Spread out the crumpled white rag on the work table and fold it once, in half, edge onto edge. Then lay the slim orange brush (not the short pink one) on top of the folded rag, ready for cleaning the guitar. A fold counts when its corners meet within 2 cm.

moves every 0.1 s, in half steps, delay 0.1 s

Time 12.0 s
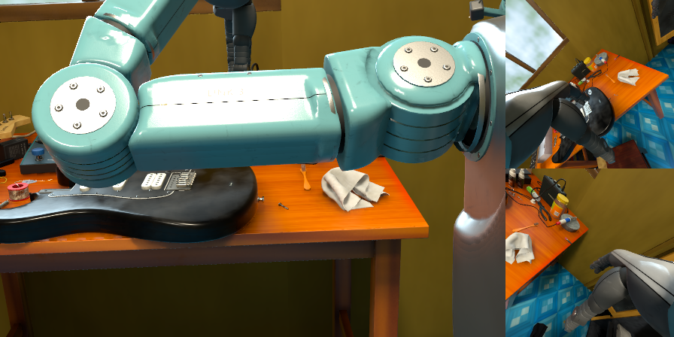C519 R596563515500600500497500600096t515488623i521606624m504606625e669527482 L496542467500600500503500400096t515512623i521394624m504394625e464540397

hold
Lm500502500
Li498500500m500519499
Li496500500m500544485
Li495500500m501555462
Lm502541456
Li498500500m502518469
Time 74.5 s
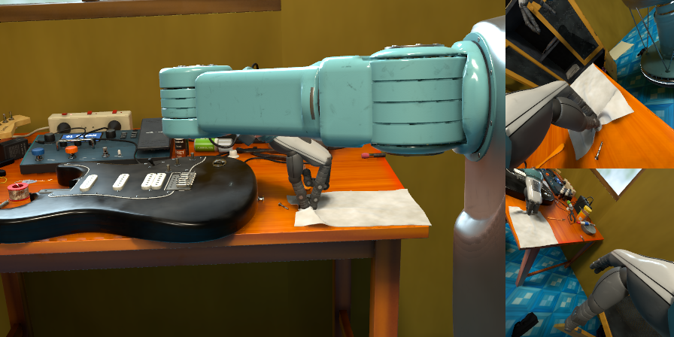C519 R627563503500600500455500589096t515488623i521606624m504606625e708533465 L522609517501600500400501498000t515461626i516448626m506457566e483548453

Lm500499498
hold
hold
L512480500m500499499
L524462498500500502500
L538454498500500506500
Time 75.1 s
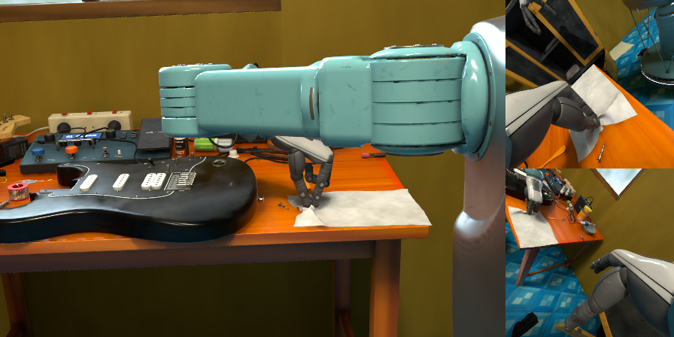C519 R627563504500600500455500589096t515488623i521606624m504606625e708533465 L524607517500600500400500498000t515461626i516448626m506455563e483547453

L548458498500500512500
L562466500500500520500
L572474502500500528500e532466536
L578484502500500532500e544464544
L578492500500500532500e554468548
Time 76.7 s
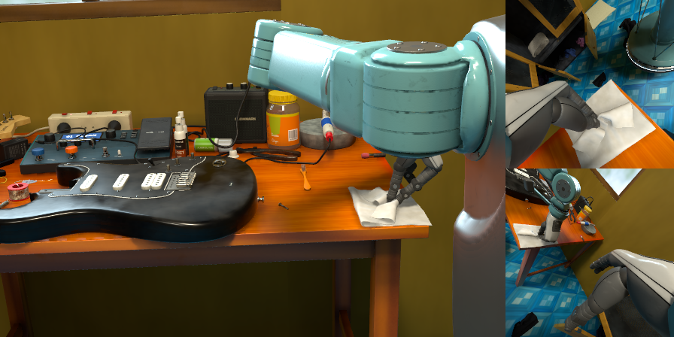C519 R627563504500600500455500589096t515488623i521606624m504606625e708533465 L560607517450587499413450498000t515461626i516448626m506455563e511538474

Lt502477491i504520491
Lt501486494i502512495m500501503
Lt501501498i500497499m500501506
Lt500511499i499489499m500501509
Lt501512499i499487499m500501508
Lt500510500
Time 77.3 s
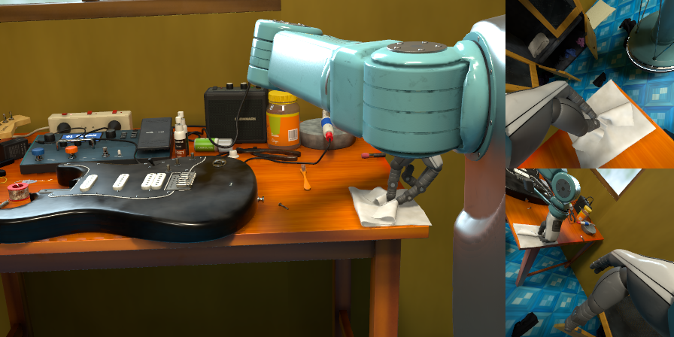C519 R627563504500600500455500589096t515488623i521606624m504606625e708533465 L560607517450587499413450498002t515465624i516441625m506456570e511538474

Li499496500m500500502
Lm500500501
Lt500500501
hold
Lt500499500
hold
L502500500
L508494500
L514484500
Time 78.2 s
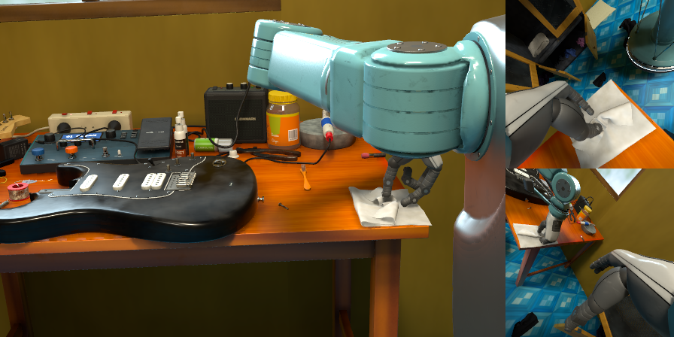C519 R627563504500600500455500589096t515488623i521606624m504606625e708533465 L560607517450587499413450498011t515471624i515434625m506457574e511538474

L516466500e510476504
L512458500500498500500t500505500i500496500
L504466502502492498500t500510500i500490500
L496480502506482496500t500515500i500485500
L490488502508472494500t500517500i500483500
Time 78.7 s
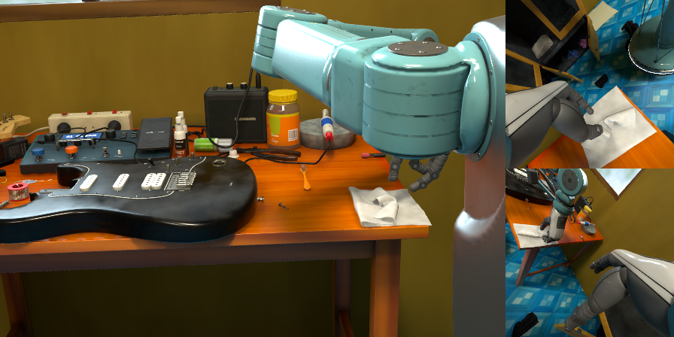C519 R627563504500600500455500589096t515488623i521606624m504606625e708533465 L563600517451587498413451496017t515476624i515430625m506457574e512533475

L488490500510466490500t500518500i500483500
L484492500512462488500t500518500i500483500
L482494500512460490500t500515500i500484500
L480498502510460490500t500515499i500486499
L478500502510462490500e464496478
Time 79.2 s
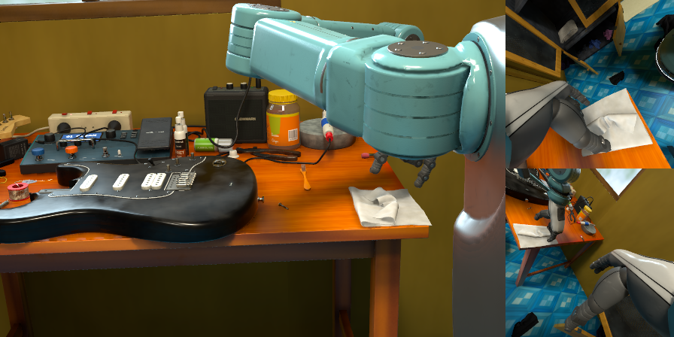C519 R627563504500600500455500589096t515488623i521606624m504606625e708533465 L560597517460591492416460464058t515502625i515402625m506457574e503532470

L474502500510462488500e460496474
L474504500512462488500e462496474
L476504500512460490500t500501500
L480504500510460490500
L482502500510462490500
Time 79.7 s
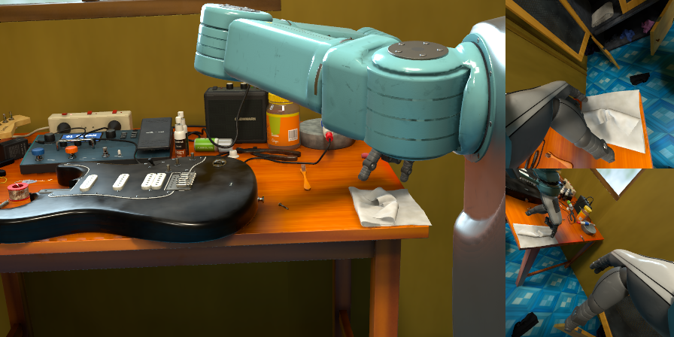C519 R627563504500600500455500589096t515488623i521606624m504606625e708533466 L554598517472596490431473433071t515512623i515395624m506457574e494531464

L482504498510462490500
L482504498512462490500
L482504500512460488500
L482504500510460488500
L482504498510462490500
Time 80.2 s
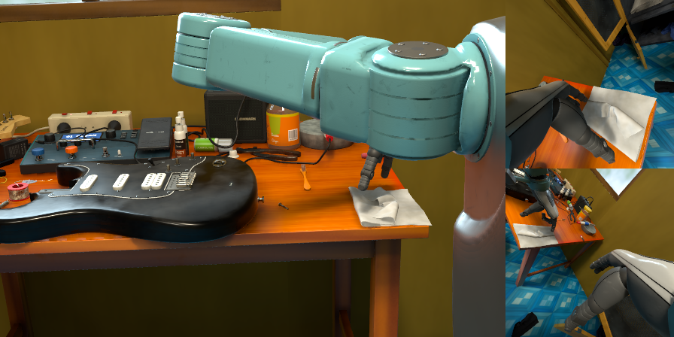C519 R627563504500600500455500589096t515488623i521606624m504606625e708533466 L550599517486599492457486411072t515512623i515395624m506457574e487533459

L482504498512462490500
L482504498512460490500e490506488
L482504498510460490500
L484502500510464490500
L490502500506478494500
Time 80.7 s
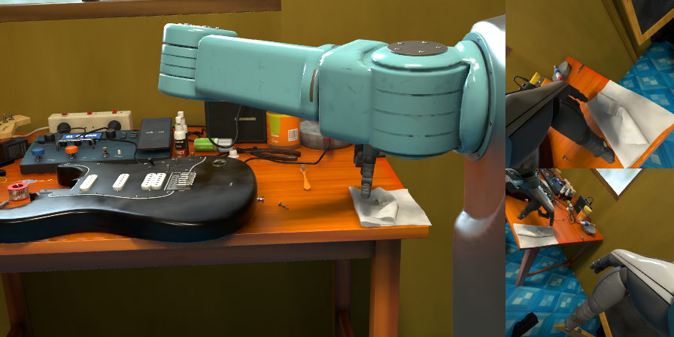C519 R627563504500600500455500589096t515488623i521606624m504606625e708533465 L546600517497600499491498400072t515512623i515395624m506457574e483536455

hold
hold
hold
hold
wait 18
L500520498500502500500
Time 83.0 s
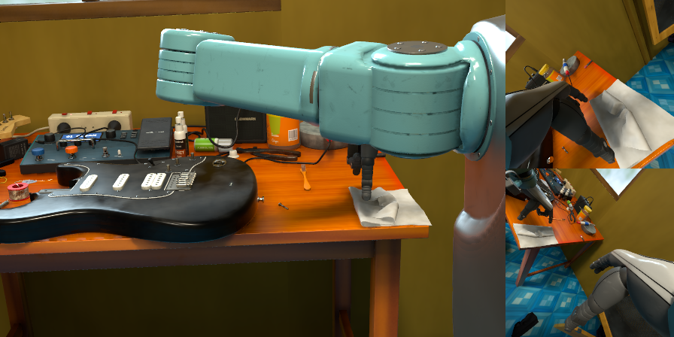C519 R627563504500600500455500589096t515488623i521606624m504606625e708533465 L545600517500600501500501400072t515512623i515395624m506457574e483537454

L500536496
L500542496500502500500
L500534498500502500500
L500526500
L500518500
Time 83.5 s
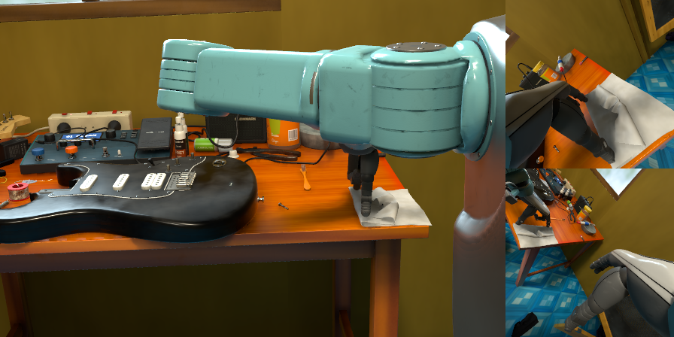C519 R627563504500600500455500589096t515488623i521606624m504606625e708533465 L545608516500600501498501400072t515512623i515395624m506457574e483541454

hold
hold
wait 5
L498502500
Lt501500500
L506504500
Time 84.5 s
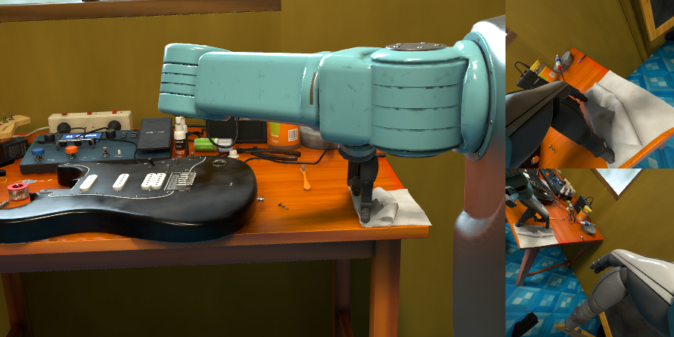C519 R627563504500600500455500589096t515488623i521606624m504606625e708533465 L544610516500600501498501400072t515512623i515395624m506457574e483542454

L532504504500498500500
L556502506
L570502506500496500500
L572504506
L568504506t501498501
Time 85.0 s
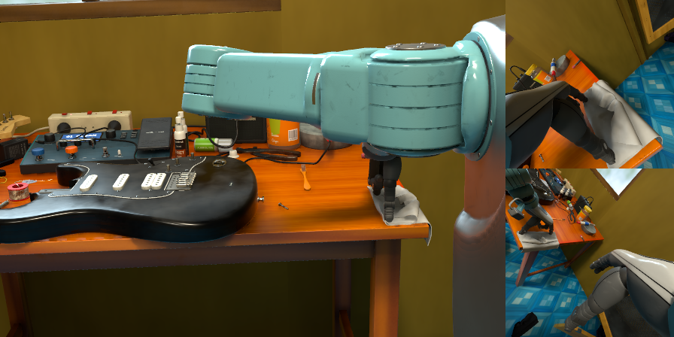C519 R627563503500600500455500589096t515488623i521606624m504606625e708533465 L556610517500600500500500400073t515513623i515395624m506457574e490544461

L558502506502498498500i501500500
L534504502
L512504500500498500500t502497501
hold
hold
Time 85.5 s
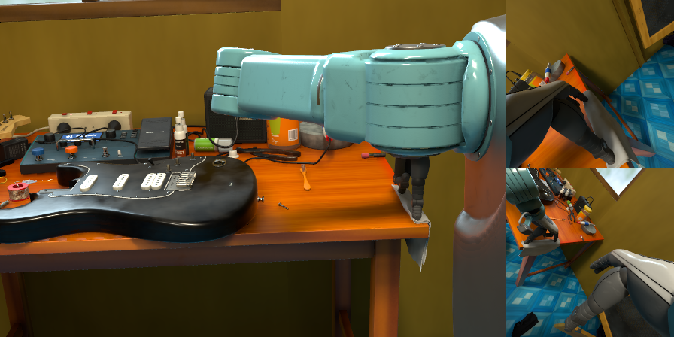C519 R627563503500600500455500589096t515488623i521606624m504606625e708533465 L566610518500600500502500400072t515513623i516394623m506457574e499546467

hold
L492504500t502497501i500501500
L468504502
L442504502i500501500
L430504502i499502501
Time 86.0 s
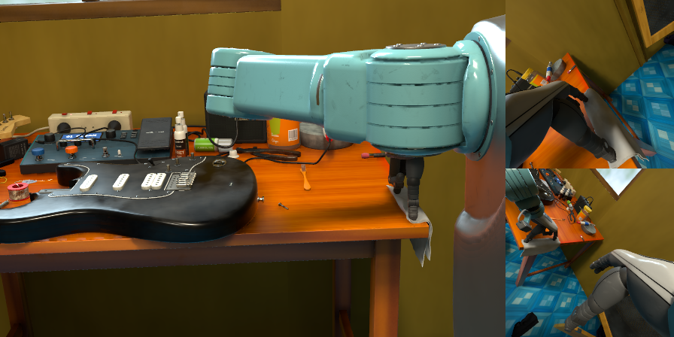C519 R627563503500600500455500589096t515488623i521606624m504606625e708533465 L562610518500600500502500400072t517512623i516395623m506457574e497546466

L428504502t499497501i500504501
L428504502t498497501i500506502
L428504502i500506501
L428506502t498498500i500505501
L434506500t498498500i500504501
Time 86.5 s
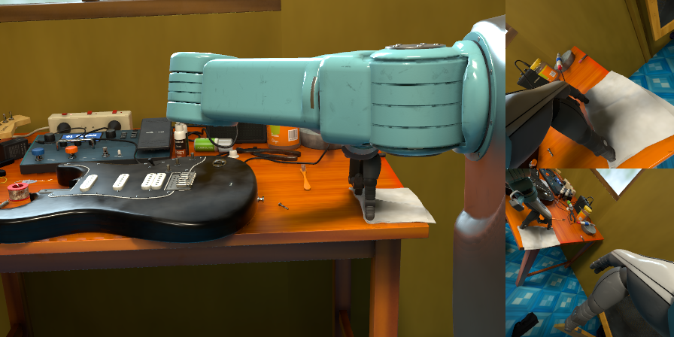C519 R627563503500600500455500589096t515488623i521606624m504606625e708533465 L544610519500600500502500400067t517511624i516401625m506457574e485545456

L458506500t498499500i500503501
L482506500i500504501
Lt498500500
L496506498t498500499
Lt499500499i499503501
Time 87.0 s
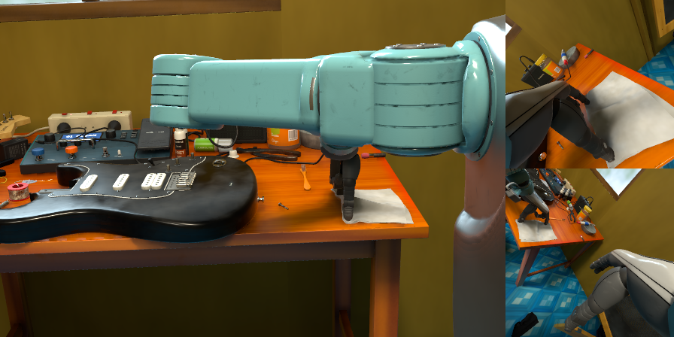C519 R627563503500600500455500589096t515488623i521606624m504606625e708533465 L537610520500600501502501400066t515511623i516403626m506457574e480544451

hold
Lt500499500i499504501
Lt501498500i500503500
Lt501497501
Lt501497501i500501500
hold
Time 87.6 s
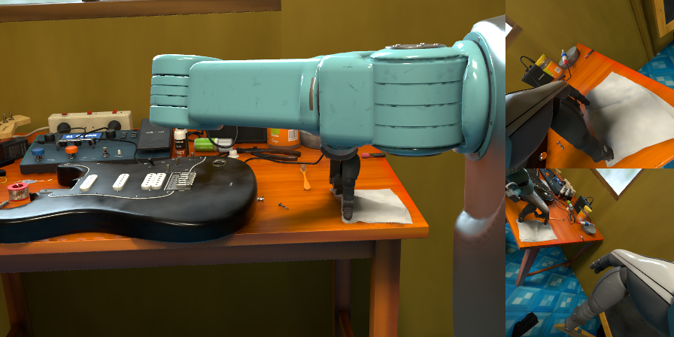C519 R627563503500600500455500589096t515488623i521606624m504606625e708533465 L537610519500600501502501400064t515510623i515404626m506457574e480544451

hold
Li501502500
Lt501499500
hold
Lt501499500i500502501
Li500503501
hold
hold
hold
hold
hold
Lt501500500
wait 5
Li501502501
hold
hold
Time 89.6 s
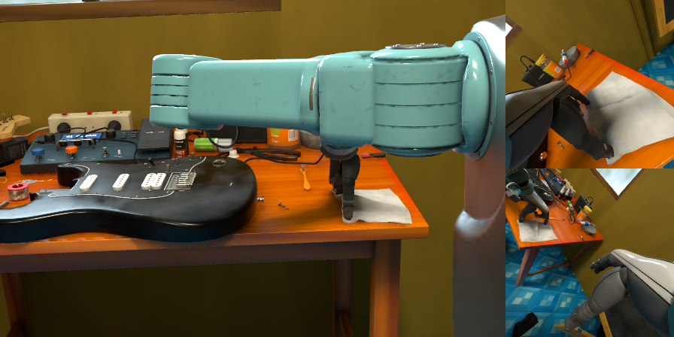C519 R627563503500600500455500589096t515488623i521606624m504606625e708533465 L537610519500600501502501400062t516508623i516405626m506457574e480544451

hold
Li500501500
Li500500499
Li500499499
Li500499499
Lt500499499i500499500
hold
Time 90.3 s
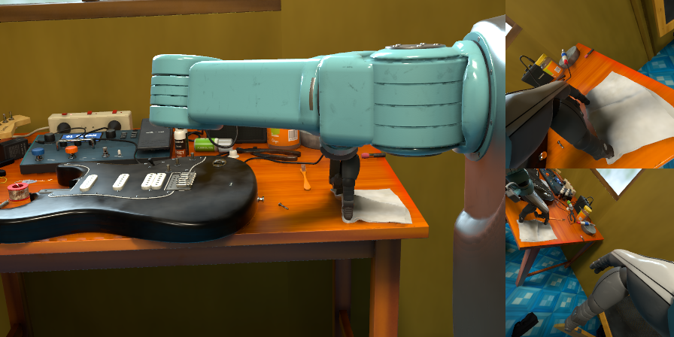C519 R627563503500600500455500589096t515488623i521606624m504606625e708533465 L537610519500600501502501400063t516508623i516404625m506457574e480544451

Lt501499500i501501501
Li500502501
Lt502499501
Li500502500
hold
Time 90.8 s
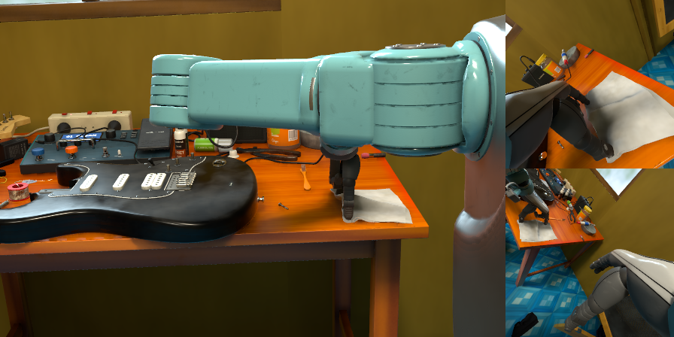C519 R627563503500600500455500589096t515488623i521606624m504606625e708533465 L537610519500600501502501400062t517507623i516404626m506457574e480544451

Lt502500500i501501500
Li500501500
L500500500500500500500t501496501i500506501
L500502500t501500500i500502501
L498496498
L498478498t501502499i500499500
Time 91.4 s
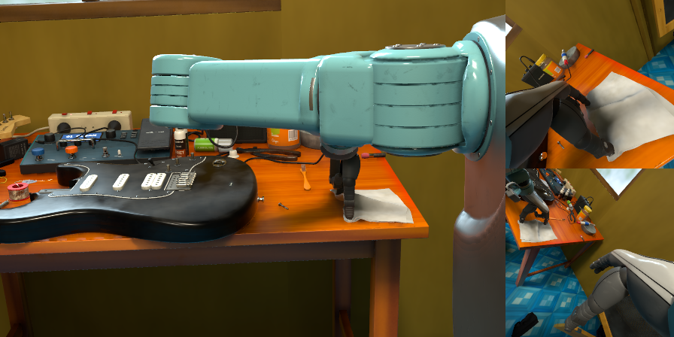C519 R627563504500600500455500589096t515488623i521606624m504606625e708533465 L537610519500600501502501400060t518506623i516406627m506457574e480544451

L498456500t499502500
L500440502t497504501i500492498
L500448500i500490498
L500470500t498503500i500491498
hold
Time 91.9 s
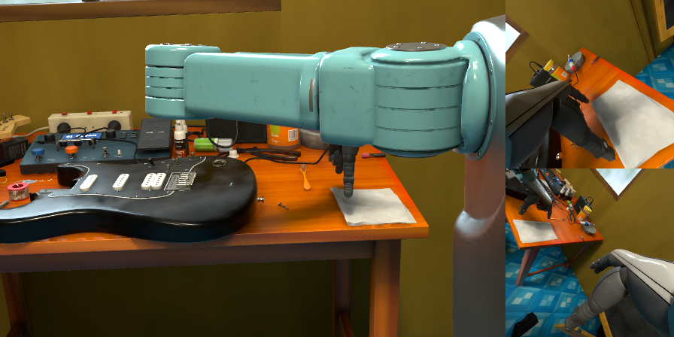C519 R627563504500600500455500589096t515488623i521606624m504606625e708533465 L537598519500600501502501400069t516511623i516397625m506457574e479540450

hold
hold
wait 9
L494502512502484498500t500499500i500501500
L490502526502468496500t499493501i499506501
L488502532504462496500t499488501i499511501e520500524
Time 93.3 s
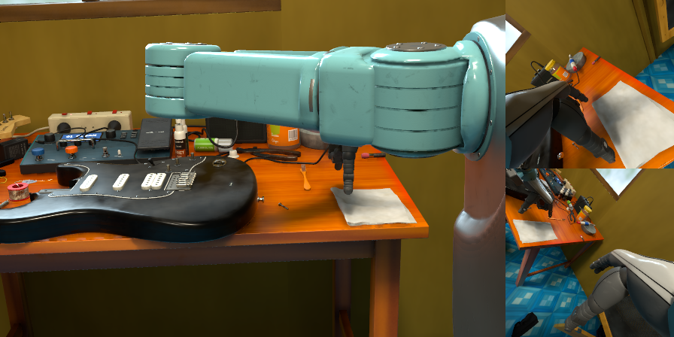C519 R627563503500600500455500589096t515488623i521606624m504606625e708533465 L536598520500600501506501400071t516512623i516395624m506457574e480540450

L488502530504462496500t500486500i500515497e520498524
L488500530504462496500t500488495i500514493
L488502530504460496500t500488488i500513485
L488502530504460498500t501488484i501511486
L488502530504462498500t501490487i502510491
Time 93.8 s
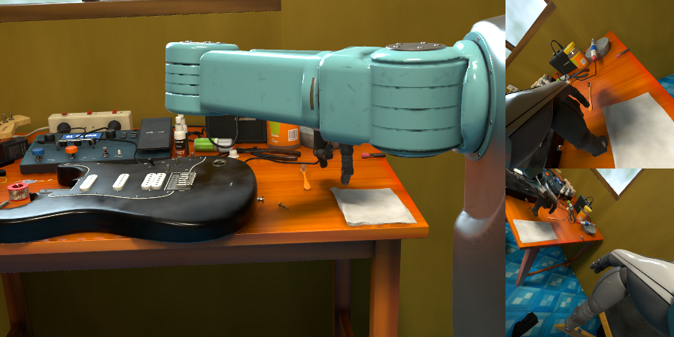C519 R627563504500600500455500589096t515488623i521606624m504606625e708533465 L533599528504600505541503409040t515492619i515417617m506457574e485541457

L488502530504462496500t501489493i502510497
L488502530506462496500t501490497i501506499
L488502530506462498500t500495499i500506499
L488502530504462498500e534500526
L488504530504462496500i500503500
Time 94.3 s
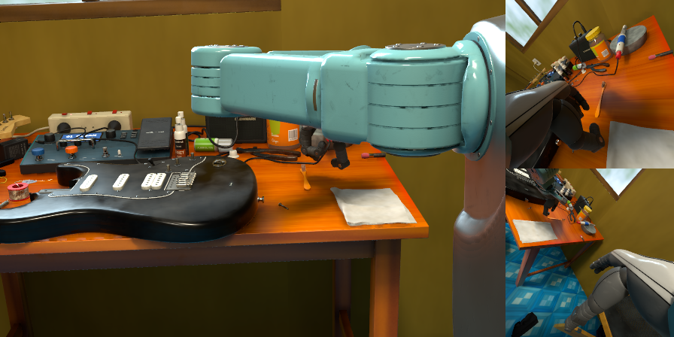C519 R627563504500600500455500589096t515488623i521606624m504606625e708533465 L530599537504599510570505429018t517477606i517431608m506457574e493543463

L488502530504462496500
L490502528504462496500t501497500
L490502530504462496500t501496500
L490502530504462496500t500498499i500503499
L488502530504462498500t500499500i500501500
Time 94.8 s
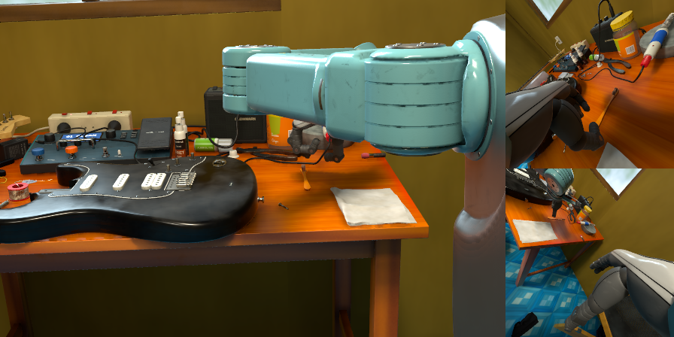C519 R627563504500600500455500589096t515488623i521606624m504606625e708533465 L527600545504599515590503458015t517475606i517433608m506457574e503545470

L488502530506462498500t500499499i500502499
L488502530506462496500t500499500i500499500
L488502530504462496500
L490502528504464498500t500500501
L494500518504478500500
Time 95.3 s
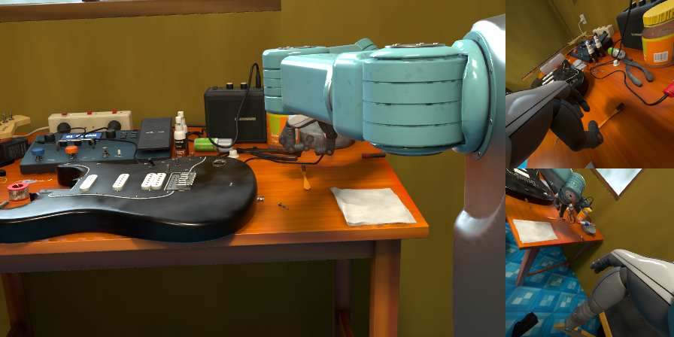C519 R627563504500600500455500589096t515488623i521606624m504606625e708533465 L524600553501598519600500492012t517473606i518434607m506457574e517547476

L496500506502492500500
hold
hold
hold
L500520500
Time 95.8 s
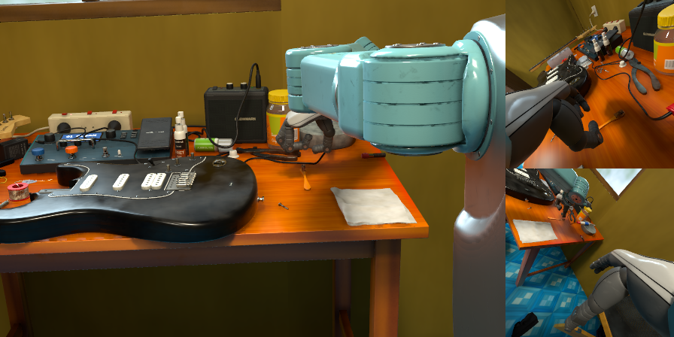C519 R627563504500600500455500589096t515488623i521606624m504606625e708533465 L523600555500598520600500502013t517473607i518434607m506457574e523547477

L500542498
L500548498
L498542498
L500530500e504508500
L500522500e504504500
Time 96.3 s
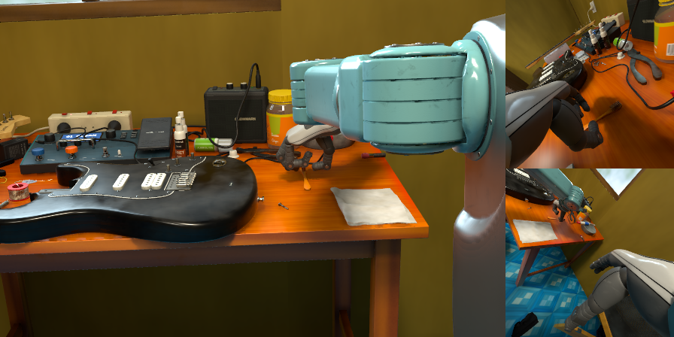C519 R627563504500600500455500589096t515488623i521606624m504606625e708533465 L523610555500598520600500502013t517473607i518434607m506457574e525551477

L500516502
L500516500
L500510500
L500504500
hold
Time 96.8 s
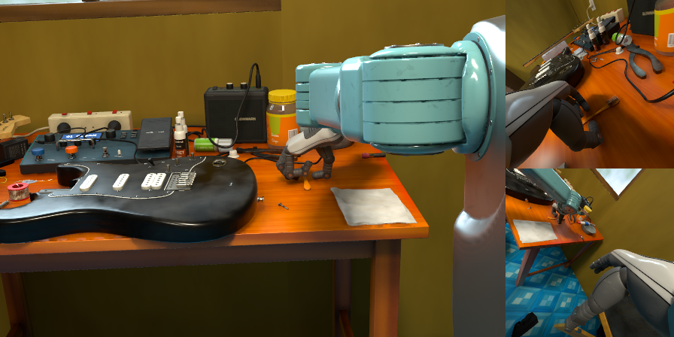C519 R627563504500600500455500589096t515488623i521606624m504606625e708533465 L523614555500598520600500502013t517473607i518434607m506457574e526553477

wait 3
L500502500
Lt500495500i500504501
hold
Li501505500
Li501505500
Lt501498500i501505500
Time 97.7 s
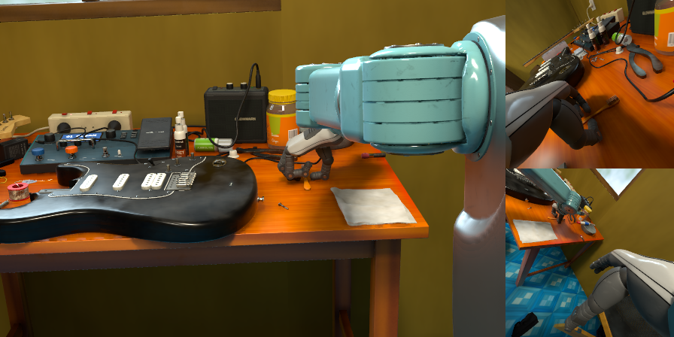C519 R627563504500600500455500589096t515488623i521606624m504606625e708533465 L523614555500598520600500502006t517468607i518438608m506457574e526553477

Li500505500
Lt500497500i500505500
Lt500500499i500501500
Lt500499498i500502498m500500499
Lt500498498i501504497m500500497
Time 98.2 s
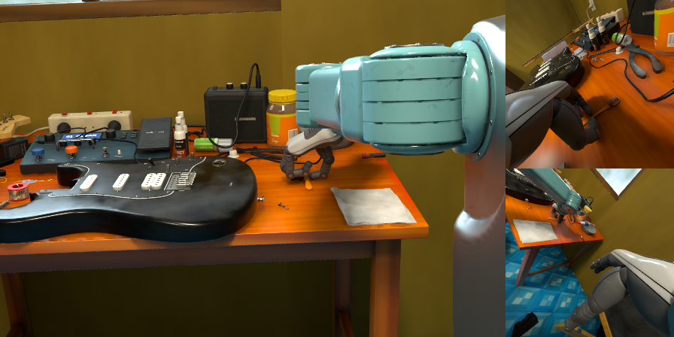C519 R627563504500600500455500589096t515488623i521606624m504606625e708533465 L523614555500598520600500502002t518467607i518443609m506457574e526553477

Li501503498
L500502500t500496498i501504498m500500497
Lm500500497
Lm500500497
Lm500500497
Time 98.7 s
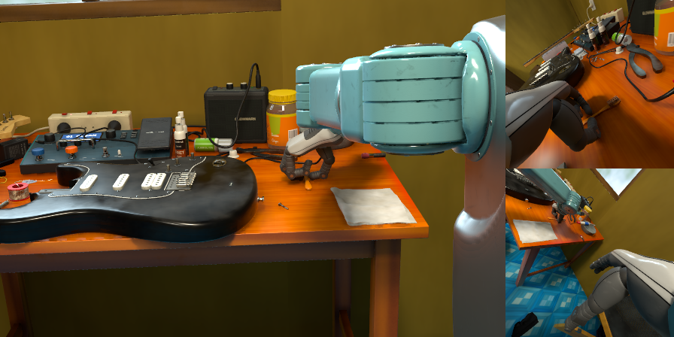C519 R627563503500600500455500589096t515488623i521606624m504606625e708533465 L523614555500598520600500502002t518466606i519443608m507457570e526553477

hold
Lm500500497
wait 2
L500492500
L500480500
L500466502
